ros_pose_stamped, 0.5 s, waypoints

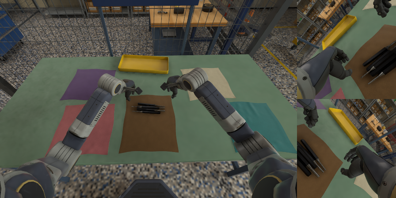R 563 -122 920, 3 0 -100, 97 25 3, 31, tips 15 24 125, 21 70 125, 4 70 125, -13 70 122, -28 72 109. L 568 98 891, 3 -1 -100, -97 26 -3, 31, tips 15 -24 124, 21 -70 125, 4 -70 125, -12 -70 122, -28 -73 109. Base. Head 0 52. Camera 109 0 1453, 61 0 -79, 0 -100 0
right_pose: {position: {x: 0.5632, y: -0.1217, z: 0.9195}, orientation: {x: 0.612, y: 0.790, z: 0.009, w: 0.011}}
right_gripper: {position: 0.0312}
right_thumb: {thumb_x: 0.0153, thumb_y: 0.0236, thumb_z: 0.1245}
right_index: {index_x: 0.0208, index_y: 0.0697, index_z: 0.1251}
right_middle: {middle_x: 0.0043, middle_y: 0.0699, middle_z: 0.1250}
right_ring: {ring_x: -0.0125, ring_y: 0.0701, ring_z: 0.1216}
right_little: {little_x: -0.0277, little_y: 0.0723, little_z: 0.1090}
left_pose: {position: {x: 0.5675, y: 0.0976, z: 0.8913}, orientation: {x: -0.609, y: 0.793, z: -0.014, w: 0.010}}
left_gripper: {position: 0.0313}
left_thumb: {thumb_x: 0.0152, thumb_y: -0.0237, thumb_z: 0.1242}
left_index: {index_x: 0.0209, index_y: -0.0697, index_z: 0.1253}
left_middle: {middle_x: 0.0037, middle_y: -0.0703, middle_z: 0.1251}
left_ring: {ring_x: -0.0123, ring_y: -0.0704, ring_z: 0.1218}
left_little: {little_x: -0.0278, little_y: -0.0729, little_z: 0.1093}
base: {forward: 0.0000, left: 0.0000, turn_left: 0.000}
head: {pan: -0.001, tilt: 0.909}

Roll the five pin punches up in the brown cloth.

right_pose: {position: {x: 0.5658, y: -0.0988, z: 0.8670}, orientation: {x: 0.609, y: 0.793, z: 0.012, w: 0.008}}
right_thumb: {thumb_x: 0.0154, thumb_y: 0.0234, thumb_z: 0.1246}
right_index: {index_x: 0.0215, index_y: 0.0699, index_z: 0.1256}
right_middle: {middle_x: 0.0043, middle_y: 0.0691, middle_z: 0.1248}
right_ring: {ring_x: -0.0125, ring_y: 0.0701, ring_z: 0.1217}
right_little: {little_x: -0.0276, little_y: 0.0726, little_z: 0.1090}
left_pose: {position: {x: 0.5658, y: 0.0966, z: 0.8681}, orientation: {x: -0.609, y: 0.793, z: -0.015, w: 0.010}}
left_gripper: {position: 0.0315}
left_thumb: {thumb_x: 0.0149, thumb_y: -0.0234, thumb_z: 0.1242}
left_index: {index_x: 0.0209, index_y: -0.0698, index_z: 0.1252}
left_ring: {ring_x: -0.0124, ring_y: -0.0703, ring_z: 0.1219}
left_little: {little_x: -0.0277, little_y: -0.0726, little_z: 0.1090}
base: {forward: 0.0001, left: 0.0001, turn_left: 0.000}
